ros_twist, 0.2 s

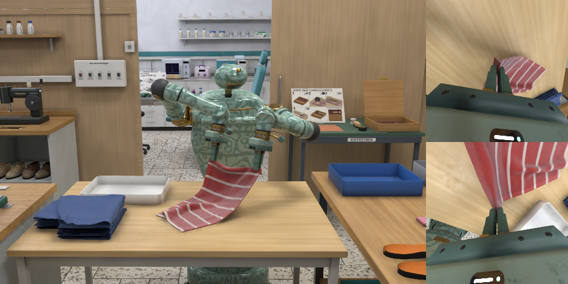R 428 -68 976, 17 -14 -98, 74 -64 22, 5. L 586 115 979, 18 -15 -97, 74 -63 24, 6. Base. Camera 2316 -27 1490, -97 -2 -23, -2 100 -1

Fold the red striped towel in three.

right_twist: {linear: {x: 0.125, y: -0.034, z: 0.168}, angular: {x: -0.17, y: -0.33, z: 0.55}}
right_gripper: {position: 0.006}
left_twist: {linear: {x: 0.013, y: 0.040, z: 0.167}, angular: {x: -0.17, y: -0.32, z: 0.55}}
left_gripper: {position: 0.007}
cmd_vel: {linear: {x: 0.000, y: 0.000}, angular: {z: 0.00}}
